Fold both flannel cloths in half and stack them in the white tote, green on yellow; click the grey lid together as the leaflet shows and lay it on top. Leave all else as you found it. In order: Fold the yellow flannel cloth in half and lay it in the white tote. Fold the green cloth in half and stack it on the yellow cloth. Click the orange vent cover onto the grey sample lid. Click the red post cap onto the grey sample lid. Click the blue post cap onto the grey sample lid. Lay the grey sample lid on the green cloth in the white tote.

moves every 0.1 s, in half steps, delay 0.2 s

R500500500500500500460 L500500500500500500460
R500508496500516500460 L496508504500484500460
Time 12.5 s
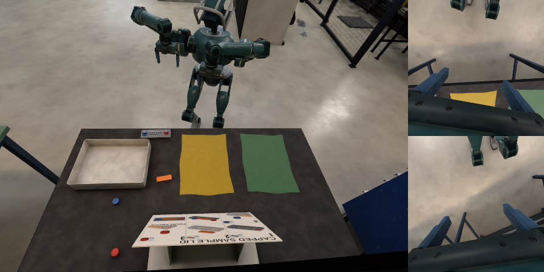C552 R455666506501600499597499476110e408624565 L517670462501600500597499476110e584627493

R501520489500542500460 L490520511500458500460
R500530487500560500460 L488528514500442500460
R501532485500564500466e511490496 L488530516500438500464
R501530485500564500500e513486495 L488530516502438501500
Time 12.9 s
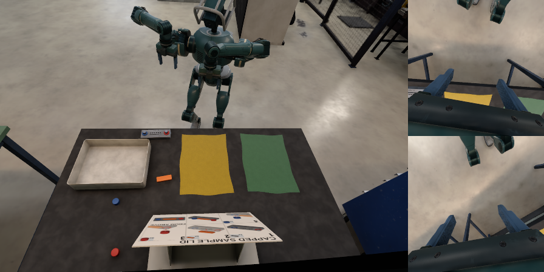C552 R455670504501600499587499451080e409624564 L515673464501600500600499503082e584627493

R501528485500564500500e504500487 L488530516501438503500
R502530483500566500500e498510481 L488530516500436500500
R501532485500566500500e503504484 L485530517500436500500
R501532485499564502500e506500487 L485530517500438500500
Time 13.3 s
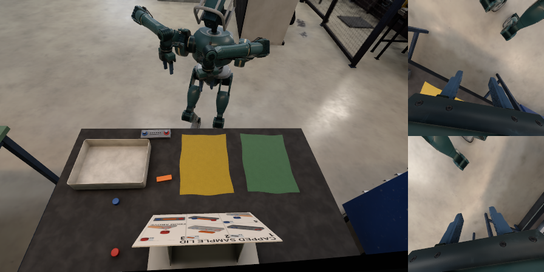C552 R455677501500600500553500415055e410623561 L513680467500600500587500549055e583626493

R501530485499566502500e502510483 L488530516500436500500
R502530483500566500500 L488530516500438500500e488488510
R502530483500564500500 L486528515502442501500e487486509
R503530486500562500500e498512481 L492520512499458502500
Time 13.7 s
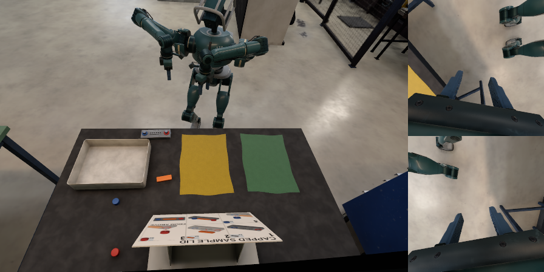C552 R455683497500600500505500400055e411624558 L510687471501600500555500584055e580624495

R501530485497560501500e494518481 L497510505499482502500
R499522488497544501500e500506491
R502508496500520500500
hold
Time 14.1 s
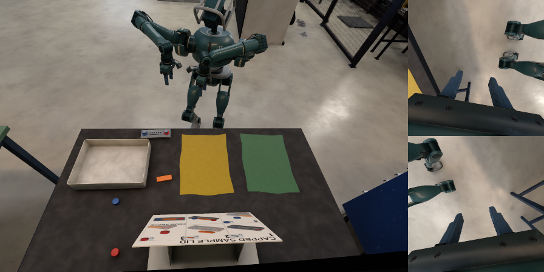C552 R455690494500600500464500407055e411626554 L508690473500600500538500593055e579622496

hold
hold
B503500502
B509499506
L499500497 B518497511
